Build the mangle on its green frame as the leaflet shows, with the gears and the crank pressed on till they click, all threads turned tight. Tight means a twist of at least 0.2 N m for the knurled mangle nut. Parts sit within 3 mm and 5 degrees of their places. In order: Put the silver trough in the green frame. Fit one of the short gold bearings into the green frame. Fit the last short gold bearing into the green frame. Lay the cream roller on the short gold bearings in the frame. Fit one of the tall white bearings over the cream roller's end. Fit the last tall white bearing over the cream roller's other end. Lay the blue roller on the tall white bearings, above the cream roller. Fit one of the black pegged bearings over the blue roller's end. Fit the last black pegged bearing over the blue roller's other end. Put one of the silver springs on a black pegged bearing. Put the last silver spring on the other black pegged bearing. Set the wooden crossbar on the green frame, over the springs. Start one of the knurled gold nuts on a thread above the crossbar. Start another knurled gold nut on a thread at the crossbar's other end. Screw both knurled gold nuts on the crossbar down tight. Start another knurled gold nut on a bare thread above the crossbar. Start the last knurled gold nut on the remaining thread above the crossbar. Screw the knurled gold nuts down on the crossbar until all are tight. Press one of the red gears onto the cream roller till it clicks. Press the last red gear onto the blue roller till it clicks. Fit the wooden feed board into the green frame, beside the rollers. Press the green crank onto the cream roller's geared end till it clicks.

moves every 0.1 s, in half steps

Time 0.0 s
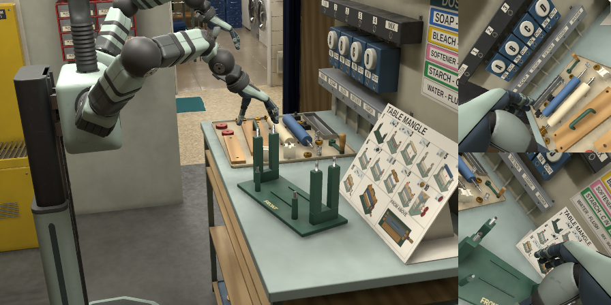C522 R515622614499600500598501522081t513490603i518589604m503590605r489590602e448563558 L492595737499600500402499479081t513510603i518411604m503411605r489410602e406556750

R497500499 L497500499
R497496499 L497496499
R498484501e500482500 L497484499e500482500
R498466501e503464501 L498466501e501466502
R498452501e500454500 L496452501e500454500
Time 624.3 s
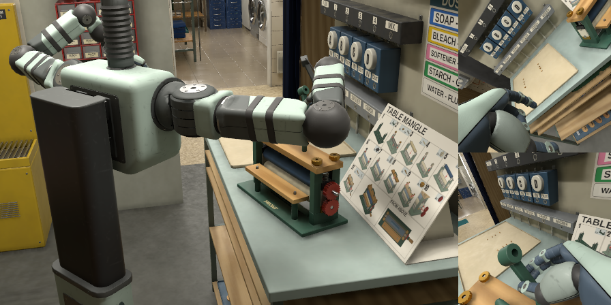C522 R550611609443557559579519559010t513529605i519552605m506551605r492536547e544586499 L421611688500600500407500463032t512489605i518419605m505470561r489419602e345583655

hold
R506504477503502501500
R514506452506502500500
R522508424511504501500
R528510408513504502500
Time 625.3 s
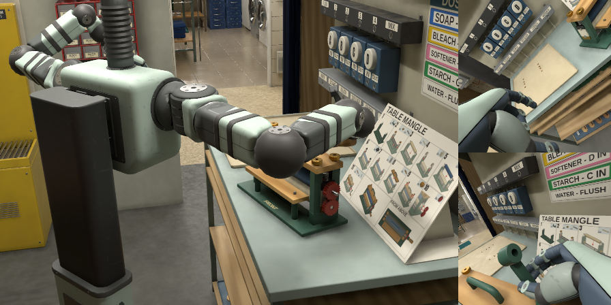C522 R562615575446544572582510556010t513529605i519552605m506551605r492536547e520590473 L421611688500600500407500463032t512489605i518419605m505470561r489419602e345583655

R531530404516506503500
R526550416518506503500
R522570430520508502500
R514590452518508503500
R508602472516506503500
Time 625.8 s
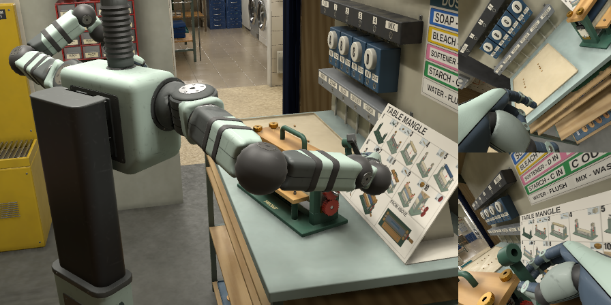C522 R568629555450529581586504551010t513529605i519552605m506551605r492536547e511595469 L421611688500600500407500463032t512489605i518419605m505470561r489419602e345583655

R503606489515506502500
R501608496515506502500
R499608498515506502500
R497606499513506502500
R494596502511506503500
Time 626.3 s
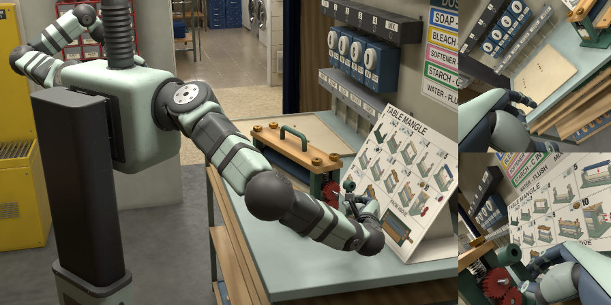C522 R569659553454515588588498547010t513529605i519552605m506551605r492536547e515611475 L421611688500600500407500463032t512489605i518419605m505470561r489419602e345583655

R492580507509504503500
R487550519507502502500
R485524526
R485508526
R488502521
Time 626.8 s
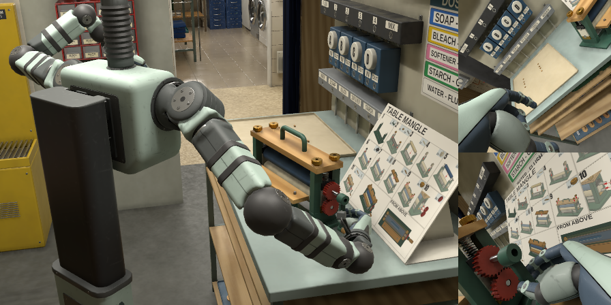C522 R566668559455511589589497545010t513529605i519552605m506551605r492536547e514622479 L421611688500600500407500463032t512489605i518419605m505470561r489419602e345583655

R491500511
R497502503
hold
hold
R501500502502500499500
R501498504506500498500
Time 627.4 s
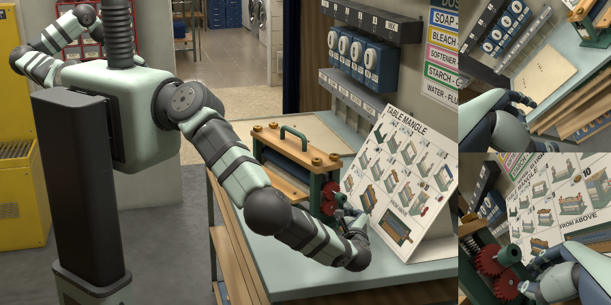C522 R566668560455511589589497545010t513529605i519552605m506551605r492536547e514622480 L421611688500600500407500463032t512489605i518419605m505470561r489419602e345583655

R501498504508500498500
R501500504508500498500
R499500503
hold
hold
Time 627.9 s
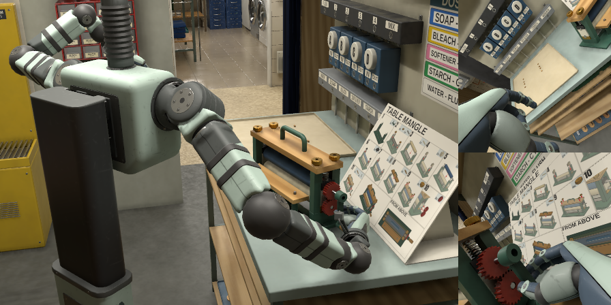C522 R566667561455507589589493545010t513529605i519552605m506551605r492536547e514625481 L421611688500600500407500463032t512489605i518419605m505470561r489419602e345583655

hold
R499502503
R495502506
R494500508502498499500
R493500511
R492500515500500500500
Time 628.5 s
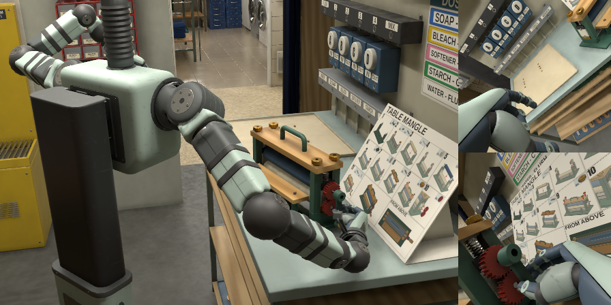C522 R565667563455506589589493546010t513529605i519552605m506551605r492536547e514625481 L421611688500600500407500463032t512489605i518419605m505470561r489419602e345583655

R492502515
R494502508
R497500503
Rt502524490i499489496m498486493
hold
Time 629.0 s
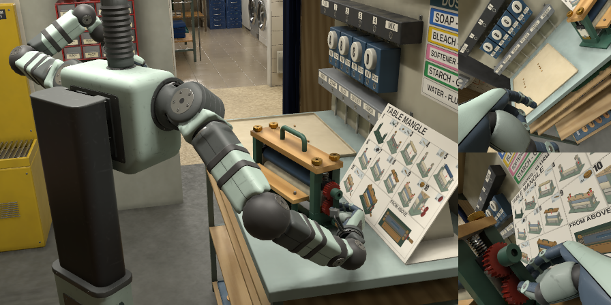C522 R564667565455507589589493546010t513529605i519552605m506551605r492536547e514625481 L421611688500600500407500463032t512489605i518419605m505470561r489419602e345583655

Rt502519493i499491497m499489495
Rt501507498i500497499m500496498
Rt501500500i499500500m501500500
Rt500499500i500501500m501501500
Rm501501500
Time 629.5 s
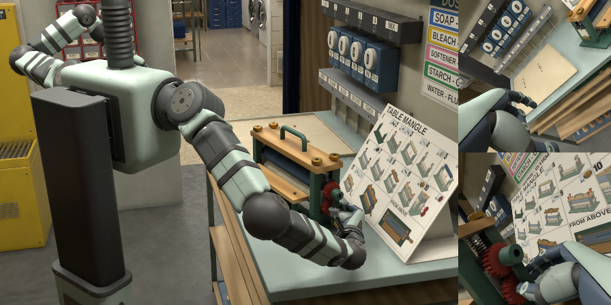C522 R564667565455507589589493546014t513526605i519553605m506552606r492536547e514625481 L421611688500600500407500463032t512489605i518419605m505470561r489419602e345583655

Ri500501500m500501500
Rt500498500i500503500m500503500
Rt500493499i500508500m500506500r500499502
Rt500489499i500510500m500509500r500499504
Ri500509500m499508500r500498505
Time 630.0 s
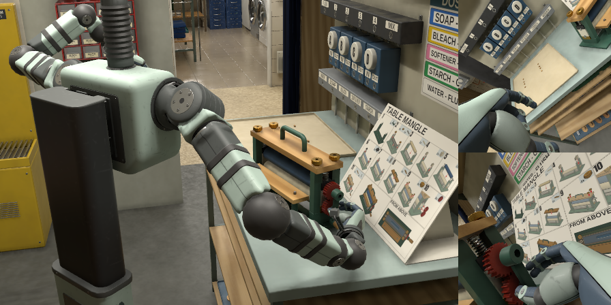C522 R564667565455507589589493546026t513520605i519560605m506558606r492535549e514625481 L421611688500600500407500463032t512489605i518419605m505470561r489419602e345583655

Ri500504500r500499505
Rr500499504
R499502498501500502500r500500503
R503496491501500504500
R509490481502500506500
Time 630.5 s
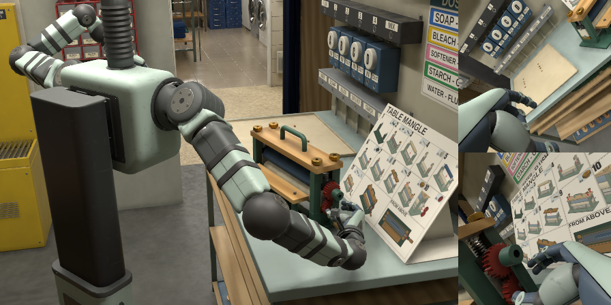C522 R564667564455506589589494546036t513515604i519564605m505563606r492534555e514625481 L421611688500600500407500463032t512489605i518419605m505470561r489419602e345583655

R510486478502500506500
R506484479502500506500
R494476481502498506500
R480468483502498506500
R472468492502500506500
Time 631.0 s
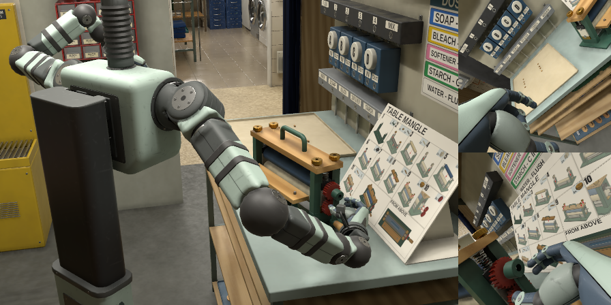C522 R564661559454502589589498546036t513515604i519564605m505563606r492534555e512620477 L421611688500600500407500463032t512489605i518419605m505470561r489419602e345583655

R471472501502500506500
R476482512i501499500
R479492521i501496499
R479496525502498499500i501494499m501496499
R477496526i501494500m501495499e495512504
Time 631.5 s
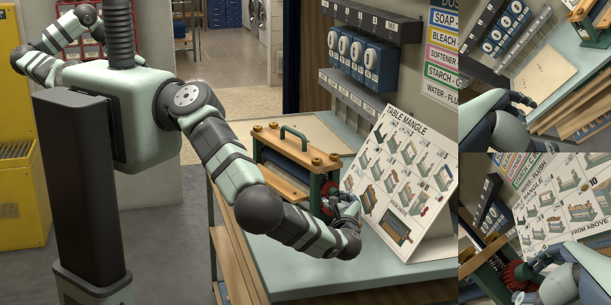C522 R560657560456501590590501544040t513515604i520567605m504567606r492534555e509618474 L422611687500600500407500463032t512489605i518419605m505470561r489419602e345583656

R477496526i500493500m501495499e497510503
R479496521m501494499
R489494504i500492500
R499494490m501494499
R517496501i500491500m501493498
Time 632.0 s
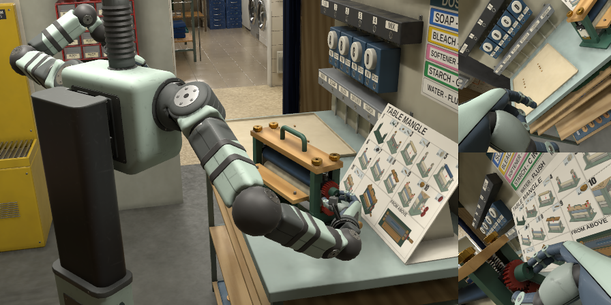C522 R561657560455500589589502545039t513514604i520566605m505567606r492534555e509618474 L422611688500600500407500463032t512489605i518419605m505470561r489419602e344583655

R529496518i500491500m501492498
R517498528i500495500
R500504527i500501500m500501500
R493504517i500505500m500504501
R495502506
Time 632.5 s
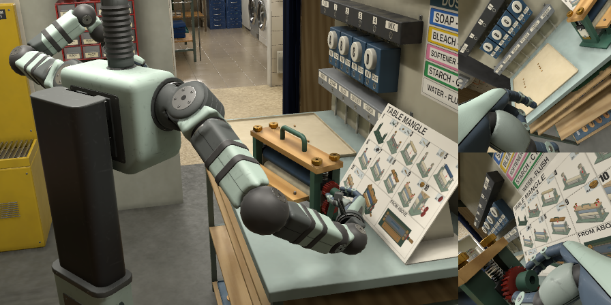C522 R563657565454500589589501546033t513515604i520560605m506561604r492534555e513620478 L421611688500600500407500463032t512489605i518419605m505470561r489419602e345583655

Ri500504500
hold
hold
Rt500503500i500498500m500498500
Rt500505500i500495500m500495500
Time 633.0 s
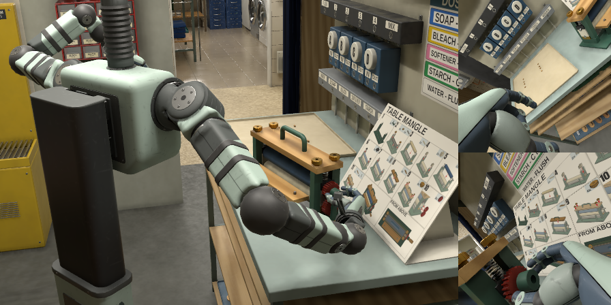C522 R563657565454500589589501546035t513515604i520563605m506563605r492534555e513620477 L421611688500600500407500463032t512489605i518419605m505470561r489419602e345583655

hold
Rt500504500i500495500m500495500
Rt500504500i500496500m500496500
Ri500496500m500496500
Rt499499500i500496500m500496500
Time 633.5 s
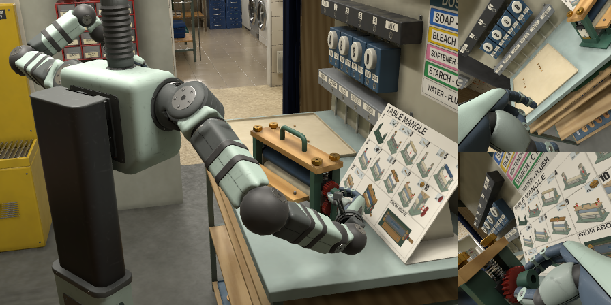C522 R563657565454500589589501546023t513520604i520556605m506556605r492534555e513620477 L421611688500600500407500463032t512489605i518419605m505470561r489419602e345583655

Ri500496500m500495500
Ri500495500m499500500
Rt500499500i500495500
Rt500505499i499498499m500497499
Rt501512498i499496498m500493498r500500498
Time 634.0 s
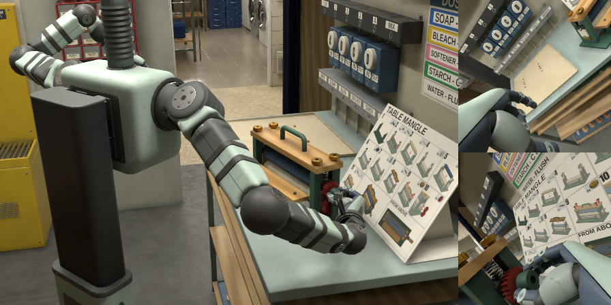C522 R564657565454500589589501546022t513519604i521552606m505555605r492534555e513620478 L421611688500600500407500463032t512489605i518419605m505470561r489419602e345583655

Rt501511498m500494498
R501502496i499495498r500500497
R502502493t500511497i499494498m500494497
R502502493t500512497m500493497r500500498
R503502491t500513496i499494498r500500498
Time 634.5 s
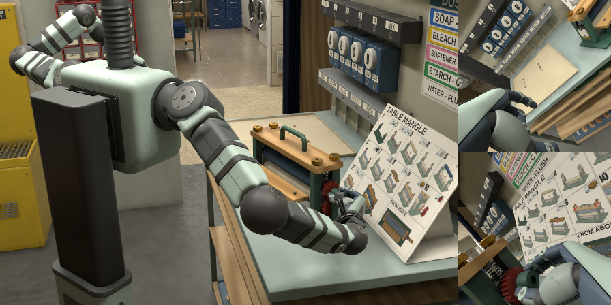C522 R564657565454500589589501546018t513521604i520552605m505553605r492534552e513620477 L421611688500600500407500463032t512489605i518419605m505470561r489419602e345583655

R503502491t500513497r500500498
R504502492t500512497r500500498
Rr500500498
R499500498t501512497r500501498
Rr500501498
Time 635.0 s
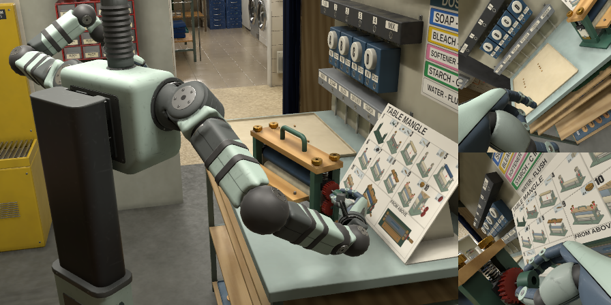C522 R565657563454500589589501546018t512522604i520552605m506553605r492534549e513620477 L421611688500600500407500463032t512489605i518419605m505470561r489419602e345583655

hold
hold
Ri499495499r500501499
hold
hold
R500500500t501508498i499497499m499495498
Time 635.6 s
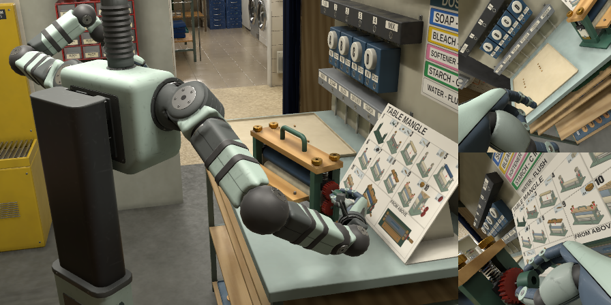C522 R565657563454500589589501546018t512522604i520552605m506553605r492536547e513620477 L421611688500600500407500463032t512489605i518419605m505470561r489419602e345583655

Rt500502500i500499500m500499500
Rt500499500i500501500m500501500
hold
Rt500499500i500501500m500501500
Ri500502500m500501500
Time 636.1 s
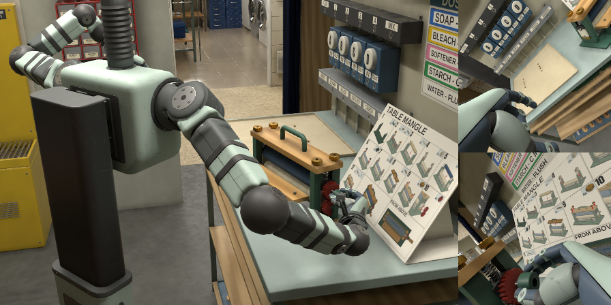C522 R565656564454500589589501546022t512519604i520553605m505555605r492536547e513620477 L421611688500600500407500463032t512489605i518419605m505470561r489419602e345583655

Rt500496500i500504500m500504500
Rt500494500i500509500m500509500r500499503
Ri500509500r500499504
Rt501498500m500505500r500500505
Rr500499505
